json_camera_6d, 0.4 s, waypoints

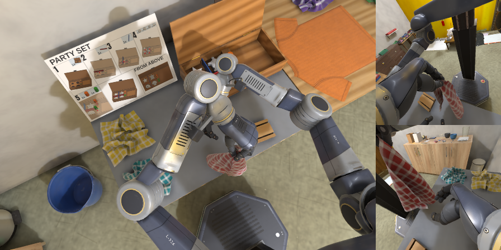R 117 24 837, 39 76 52, -85 52 -12, 36, tips 15 21 124, 24 72 125, 6 72 125, -10 40 66, -21 39 59. L 135 82 650, 3 58 81, -91 -32 27, 0, tips 14 -41 125, 24 -50 126, 7 -50 127, -10 -43 56, -22 -42 51. Base. Camera 946, -1 -32 -95
{"right": {"position": [0.117, 0.024, 0.837], "rotation": [0.364, 0.392, -0.845, -0.845, 0.521, -0.122], "gripper": 0.036, "thumb": [0.015, 0.021, 0.124], "index": [0.024, 0.072, 0.125], "middle": [0.006, 0.072, 0.125], "ring": [-0.010, 0.040, 0.066], "little": [-0.021, 0.039, 0.059]}, "left": {"position": [0.135, 0.082, 0.650], "rotation": [-0.421, 0.744, -0.519, -0.906, -0.324, 0.271], "gripper": 0.000, "thumb": [0.014, -0.041, 0.125], "index": [0.024, -0.050, 0.126], "middle": [0.007, -0.050, 0.127], "ring": [-0.010, -0.043, 0.056], "little": [-0.022, -0.042, 0.051]}, "base": [0.000, 0.000, 0.000]}

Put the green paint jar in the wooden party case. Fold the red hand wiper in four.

{"right": {"position": [0.147, 0.069, 0.832], "rotation": [0.359, 0.400, -0.843, -0.832, 0.546, -0.095], "gripper": 0.034, "thumb": [0.015, 0.023, 0.124], "index": [0.024, 0.071, 0.125], "middle": [0.006, 0.071, 0.125], "ring": [-0.010, 0.040, 0.066], "little": [-0.021, 0.039, 0.059]}, "left": {"position": [0.135, 0.082, 0.650], "rotation": [-0.421, 0.744, -0.519, -0.906, -0.324, 0.271], "gripper": 0.000, "thumb": [0.017, -0.059, 0.119], "index": [0.021, -0.041, 0.123], "middle": [0.005, -0.041, 0.122], "ring": [-0.010, -0.043, 0.056], "little": [-0.021, -0.042, 0.051]}, "base": [0.000, 0.000, 0.000]}
